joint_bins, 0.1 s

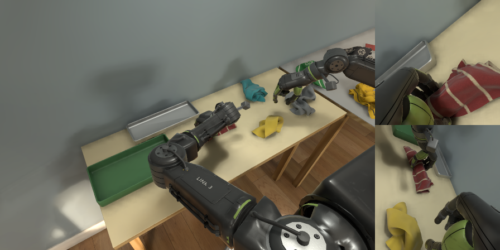R joints 43 68 -38 116 82 -63 -11, 450 -256 920, 7 0 -100, 66 75 5, 17, tips 15 24 124, 15 69 125, 7 43 74, -10 40 66, -21 39 59. L joints 74 17 -94 87 38 -73 82, 551 13 800, 0 1 -100, -100 -4 0, 38, tips 16 -20 124, 21 -73 125, 4 -73 125, -13 -71 122, -27 -70 109. Torso joints 378. Base. Camera 53 390 1515, 59 -32 -74, -50 -87 -2

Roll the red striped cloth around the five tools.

128 128 128 128 128 128 128 45 128 128 128 128 128 128 128 128 128 128 128 128 128 128 128 128 128 128 128 128 128 128 60 128 128 128 128 128 128 128 128 128 128 128 128 128 128 128 128 128 128 128
